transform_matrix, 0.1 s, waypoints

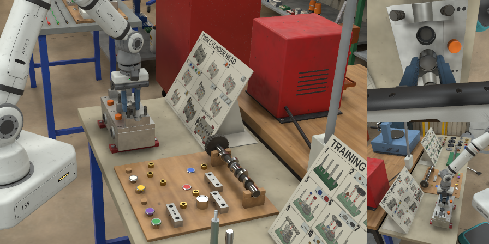R 187 450 112, 0 0 -100, -68 -73 0, 31. Base. Camera 1043 -884 871, -40 80 -46, 89 46 2
matrix: 0.732 -0.681 0.001 0.187 -0.681 -0.732 0.002 0.450 -0.001 -0.002 -1.000 0.112; gripper: 0.031
base: 0.000 0.000 0.000

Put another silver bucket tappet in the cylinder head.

matrix: 0.731 -0.682 -0.002 0.188 -0.682 -0.731 -0.001 0.450 0.000 0.002 -1.000 0.097; gripper: 0.000
